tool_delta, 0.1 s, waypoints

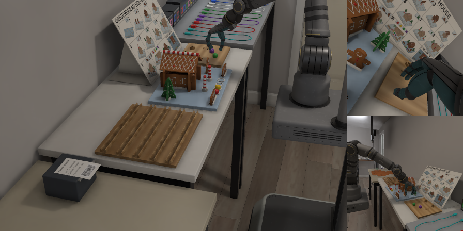R 161 811 1936, 0 100 -1, -89 0 46, 32, tips 13 17 105, 18 62 105, 3 62 105. Base. Camera 1734, -1 51 86, 100 2 0

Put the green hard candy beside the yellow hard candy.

R452523521500499478501t500499500i500500500m500500500 B500500500
